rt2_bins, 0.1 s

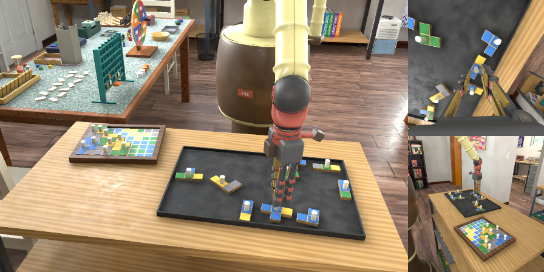R 695 271 67, 0 0 -100, 77 64 0, 28. Camera 1436 409 668, -78 -37 -51, -43 90 0

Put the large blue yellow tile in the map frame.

0 128 128 123 128 128 128 200
